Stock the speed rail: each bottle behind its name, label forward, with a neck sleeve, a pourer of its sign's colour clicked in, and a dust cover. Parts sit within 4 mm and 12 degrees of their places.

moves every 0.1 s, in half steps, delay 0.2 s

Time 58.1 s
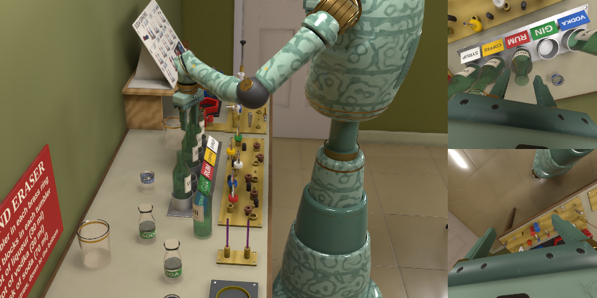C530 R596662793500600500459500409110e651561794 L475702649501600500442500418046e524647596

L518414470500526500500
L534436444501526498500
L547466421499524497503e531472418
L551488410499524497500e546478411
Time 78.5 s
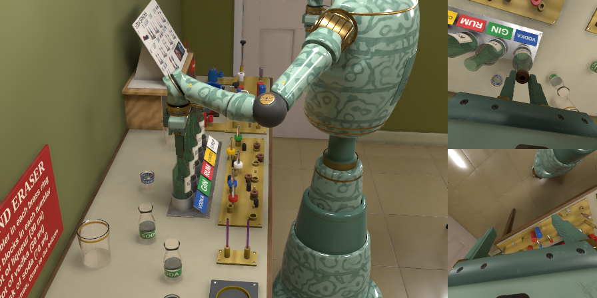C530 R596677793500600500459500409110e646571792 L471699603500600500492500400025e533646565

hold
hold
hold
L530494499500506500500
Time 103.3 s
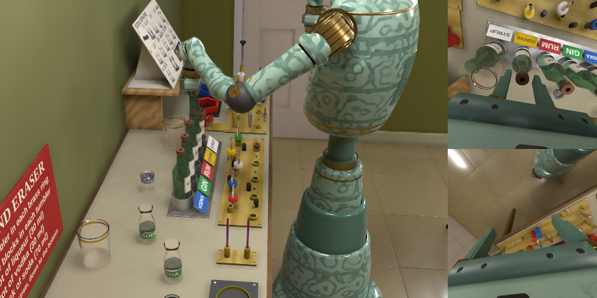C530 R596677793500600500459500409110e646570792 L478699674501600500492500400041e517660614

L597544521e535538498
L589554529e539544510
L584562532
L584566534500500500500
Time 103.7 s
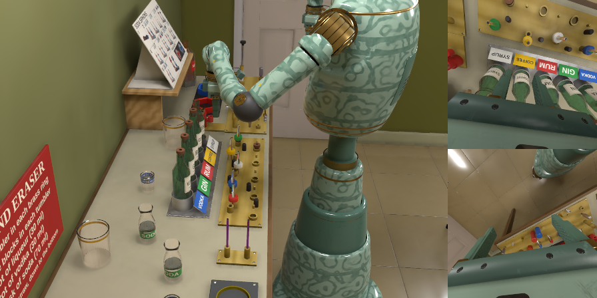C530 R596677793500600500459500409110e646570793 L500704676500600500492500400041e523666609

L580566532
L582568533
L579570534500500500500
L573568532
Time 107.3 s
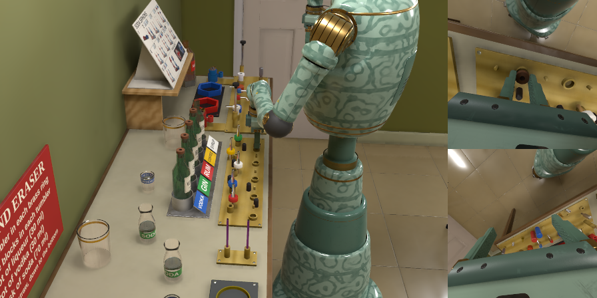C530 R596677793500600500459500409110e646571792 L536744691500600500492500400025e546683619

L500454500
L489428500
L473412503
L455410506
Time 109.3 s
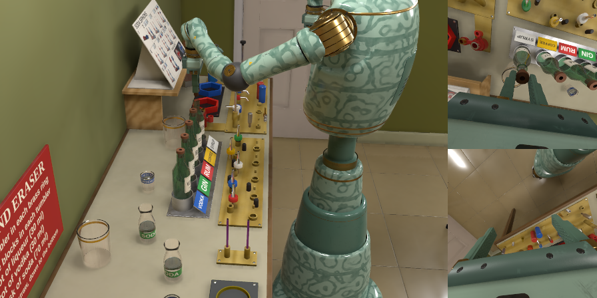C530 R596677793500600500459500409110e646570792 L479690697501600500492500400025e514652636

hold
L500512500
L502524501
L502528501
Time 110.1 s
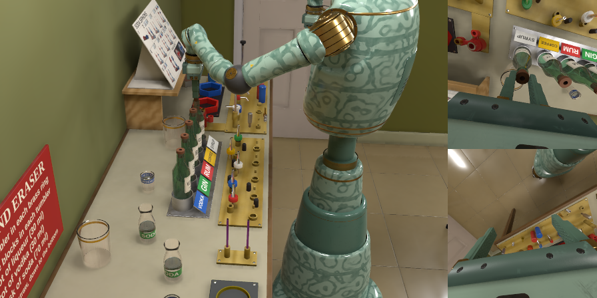C530 R596677793500600500459500409110e646570792 L479695697500600500492500400025e516655637

hold
L501502498
hold
L501502498500500500516
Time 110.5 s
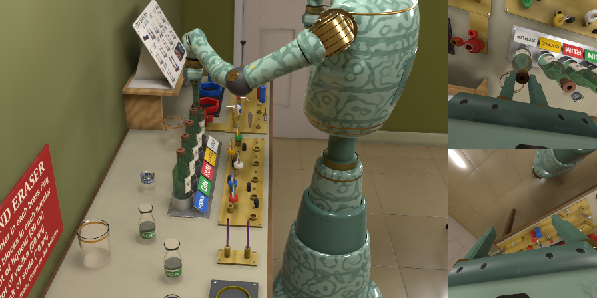C530 R596677793500600500459500409110e646570792 L479699697500600500492500400025e517656637

hold
hold
hold
hold
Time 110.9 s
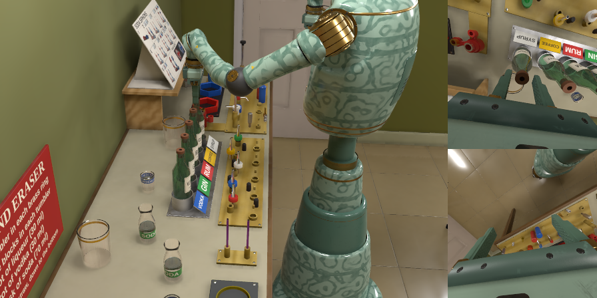C530 R596678793500600500459500409110e646571792 L479700697500600500492500400041e517656637

hold
L530494499500504500500
L561494497500506500503
L579512500500508500500
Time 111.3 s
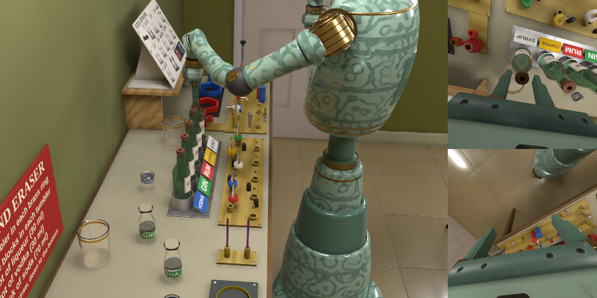C530 R596677793500600500459500409110e646570792 L479700697500600500492500400041e517656637

L591534502500510500500e531544480
L592550507501510498500
L586560509501510498500
L583566508501512498500
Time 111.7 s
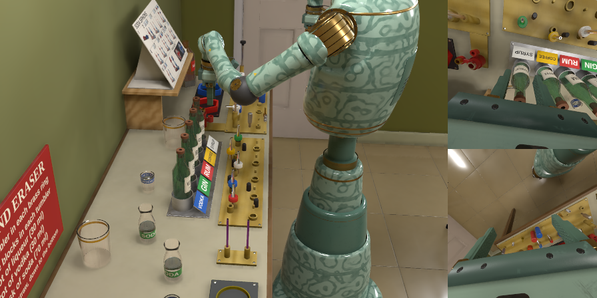C530 R596677793500600500459500409110e646571792 L493701697500600500487500401044e521663631

L576568507500512500503
L560560505500508500500
L539548504500506500500
L519528501
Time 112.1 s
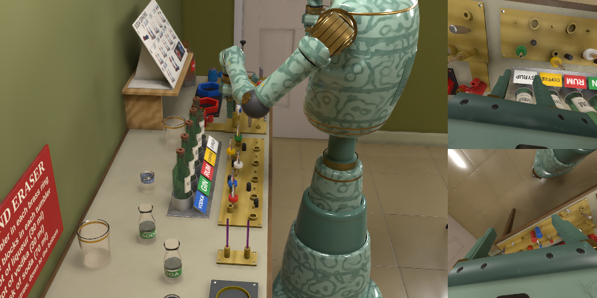C530 R596677793500600500459500409110e646571792 L511715699500600500478500402044e530673630

L504508500
hold
hold
hold
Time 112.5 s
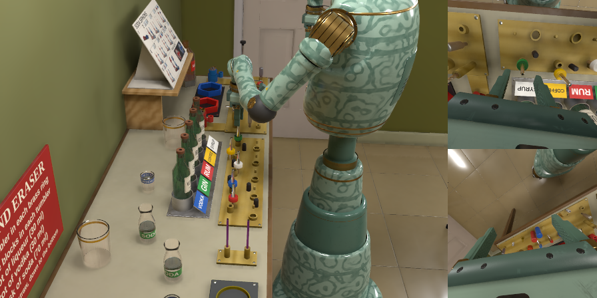C530 R596677793500600500459500409110e646570792 L519723700500600500475500403047e534675629

hold
L500522500
L500546500498502499500
L501556498
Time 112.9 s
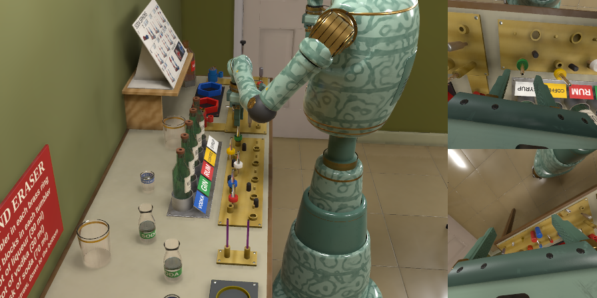C530 R596677793500600500459500409110e646570792 L519723700500600500475500403047e534675629

L500554500
L501550498
L501544498
L500526500
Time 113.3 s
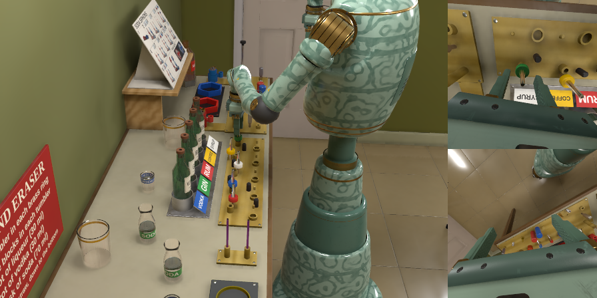C530 R596677793500600500459500409110e646570792 L518735700501600499474499403047e536677630

hold
hold
L501500498500500500460
L501500498500500500460
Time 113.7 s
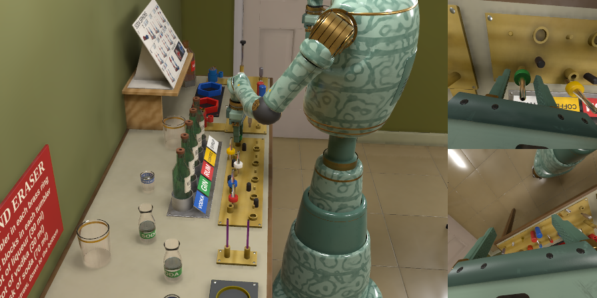C530 R596677793500600500459500409110e646570792 L518741700501600499474499403047e538678631

L500498500500498500460
L500498500500498500490
L502500501500500500490
L500500500500502500490
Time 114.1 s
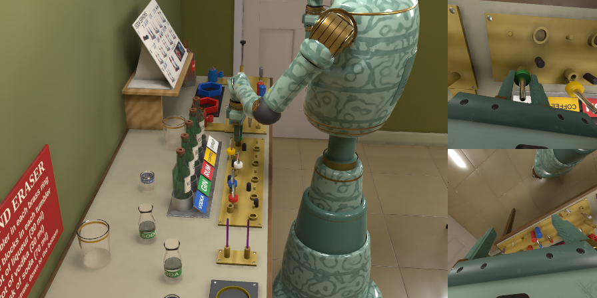C530 R596677793500600500459500409110e646570792 L518741700500600499474499403029e538678631

hold
hold
hold
hold
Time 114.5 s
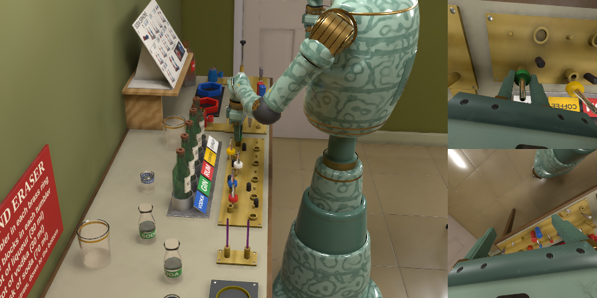C530 R596677793500600500459500409110e646570792 L518741700501600499474499403029e538678631

hold
L500466500502498501500
L500434496502496501500
L489418479500496500500
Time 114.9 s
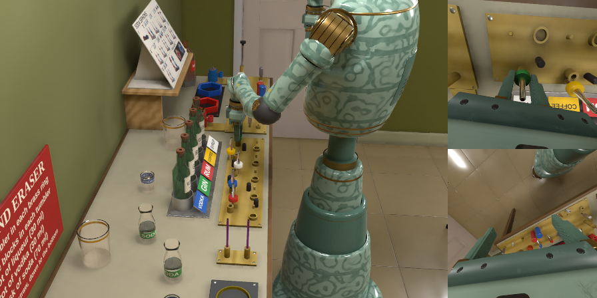C530 R596677793500600500459500409110e646570792 L518741700501600499474499403029e538678631

L477412459498494499500
L467420440499494497500
L459430427499496497500
L455440421498496499500
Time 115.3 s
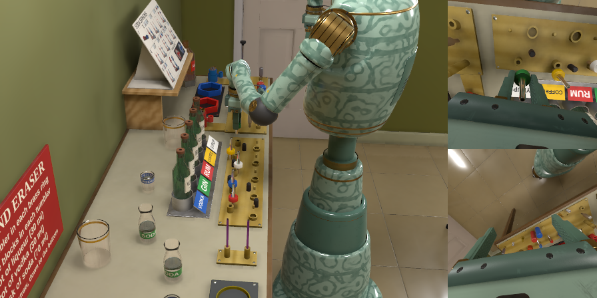C530 R596678793500600500459500409110e646571792 L517727697500600501477501403029e534676625

L454444417498494499500
L453448414498494499500e474466428
L451448413e480464428
L451448413498496499500e482458429
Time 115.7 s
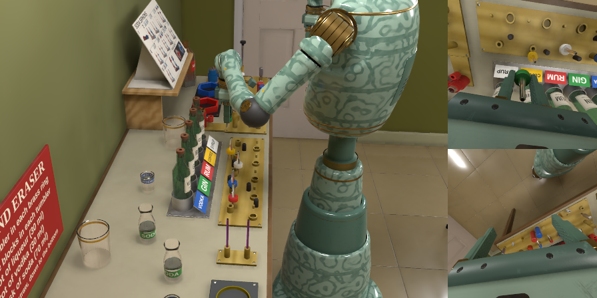C530 R596677793500600500459500409110e646571792 L507711679501600500481501402029e526670611

L453448414498494499500e484454430
L453448414500494500500e487454431
L453448414500496500500e492454435
L451450415498496499500e498456442
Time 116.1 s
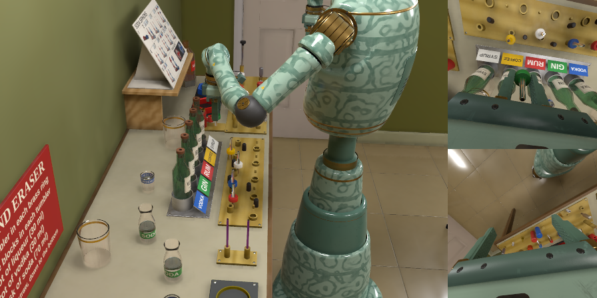C530 R596677793500600500459500409110e646570793 L497699660501600500485500401029e523661595

L449456414498494499500
L444464417
L442472421500496500500
L446486433499496502500e504490482
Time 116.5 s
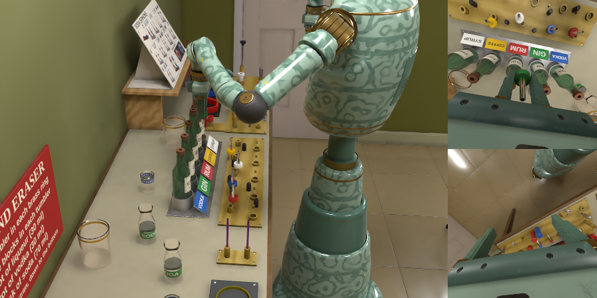C530 R596677793500600500459500409110e646570792 L486689641501600500489500401029e522651582

L454500451499496502500e503504497
L473506475
hold
hold
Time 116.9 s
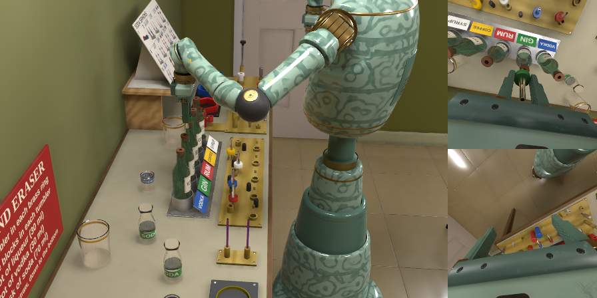C530 R596677793500600500459500409110e646571792 L474685627501600500491501400029e523648577

hold
hold
hold
L502512501
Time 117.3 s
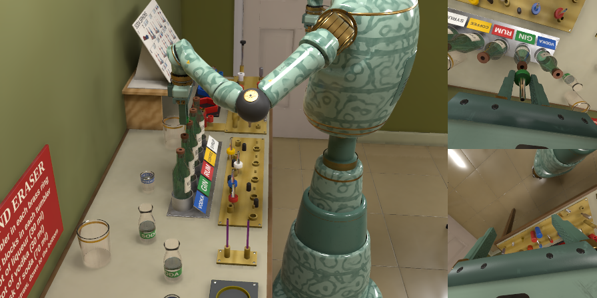C530 R596677793500600500459500409110e646571792 L473686626501600500492500400029e523648577

L502528501
L502534501
L502534501
L501534498
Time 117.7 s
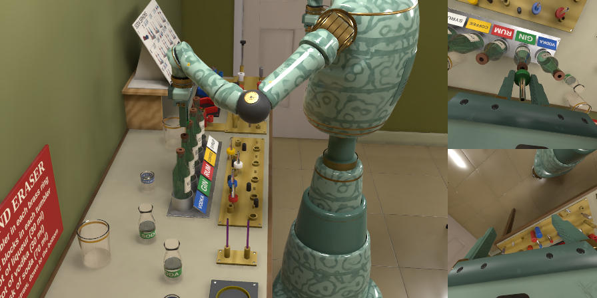C530 R596677793500600500459500409110e646571792 L473689626501600500492500400029e524650578

L501532498e511524511
L502530501
L502528501
L500530500
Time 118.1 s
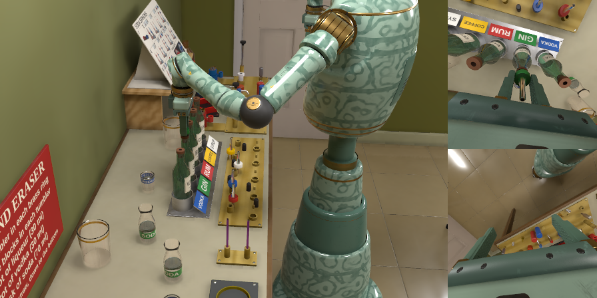C530 R596677793500600500459500409110e646570792 L473695626501600500492500400029e526655579

L501540498
L501542498
L503542499499500497500
hold
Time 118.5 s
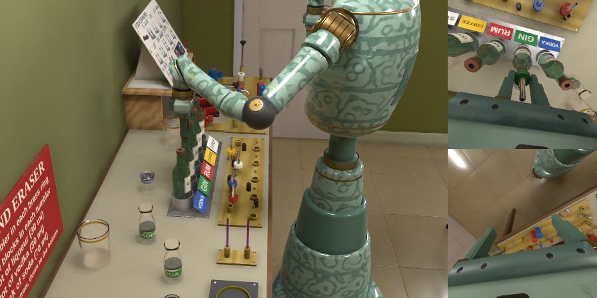C530 R597678793500600500459500409110e646571792 L473697626500600500492500400029e527656580

hold
L501522498
L500506500500500496518
L500502500
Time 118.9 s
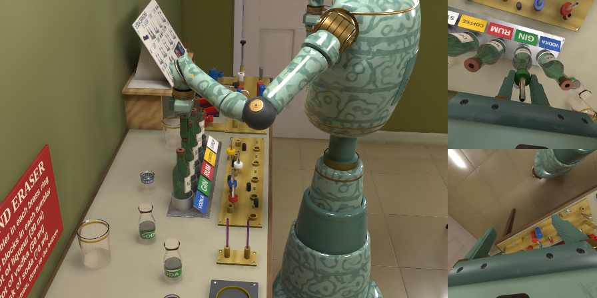C530 R597678793500600500459500409110e646571792 L473697626499600500492500400029e527656580

R500498500
hold
hold
hold
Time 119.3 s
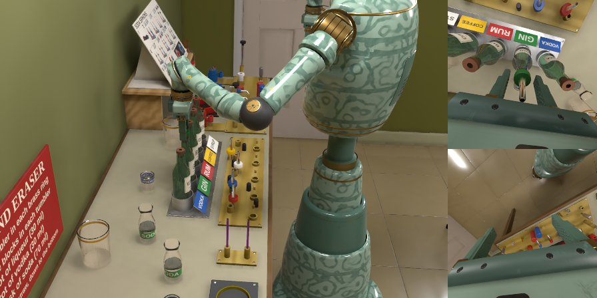C530 R595677793500600500459501409110e646571792 L473698626501600500492500400047e526656580

hold
hold
L533496497e516500480
L567496493e533496457
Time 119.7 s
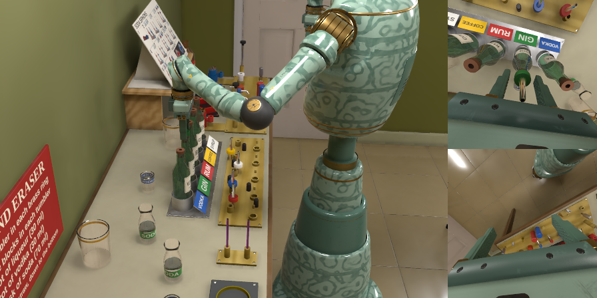C530 R596677793500600500459500409110e646571792 L473698627501600500492500400047e526655580

L590508489e545494444
L601524487500500500500e554494441
L596544485e559504452
L587562484e565514463
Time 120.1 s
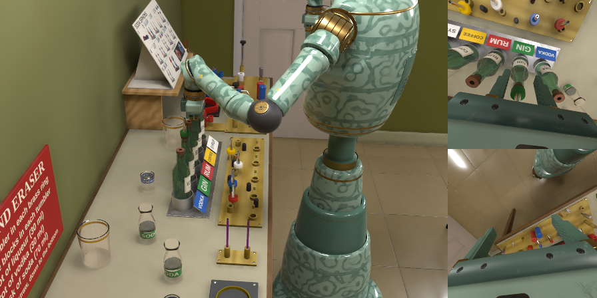C530 R596677793500600500459500409110e646571792 L482698626501600500492500400047e532655572

L577576484e567524476
L566582484e568530485
L550574487
L531556490
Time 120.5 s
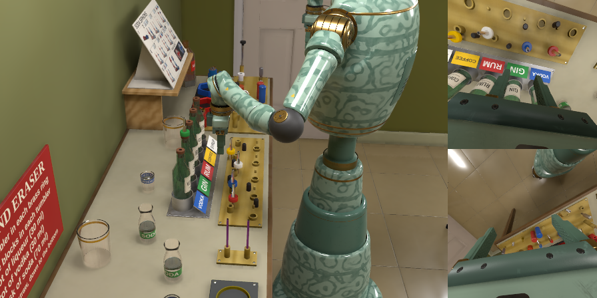C530 R596677793500600500459500409110e646570792 L504711622501600500492500400047e547658563

L516532497
L504510500
hold
hold
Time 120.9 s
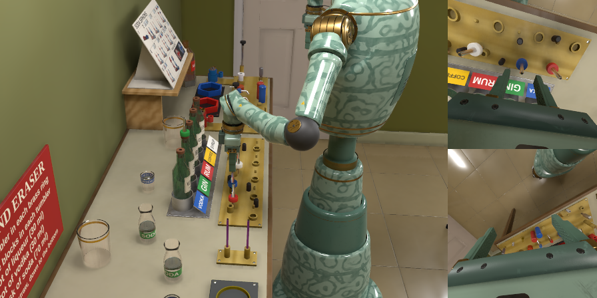C530 R596677793500600500459500409110e646571792 L512723620501600500492500400047e555662563

L500522500499498502500
L499546502
L499554502
L500556500
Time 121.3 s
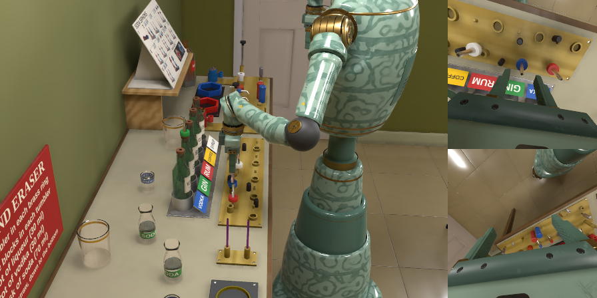C530 R596677793500600500459500409110e646570792 L512725620500600500492500400047e556663563

L503552499
L503544499e514522518
L500526500
hold
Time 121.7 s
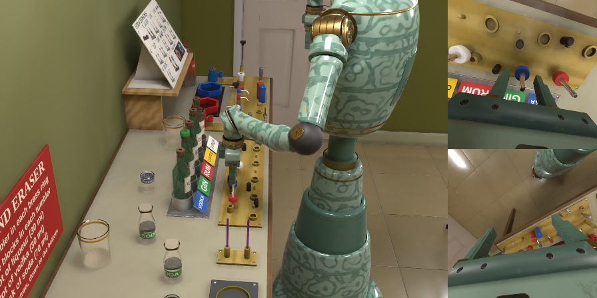C530 R596677793500600500459500409110e646570792 L512738620500600500492500400047e559668567

hold
L500498500500500500460
L500498500500500500460
L500498500500500500460
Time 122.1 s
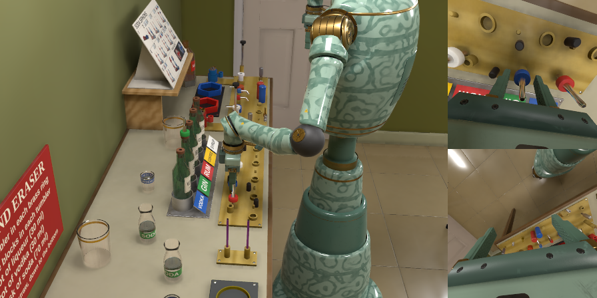C530 R596677793500600500459500409110e646571792 L512741620500600500493500400047e560670569

L500500500500500500490
L500500500500500500490
L500500500500500500490
hold
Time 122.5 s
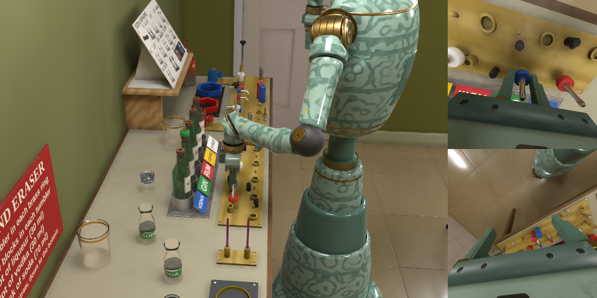C530 R596677793500600500459500409110e646571792 L512741620500600500493500400029e560670569

hold
hold
hold
L500472500
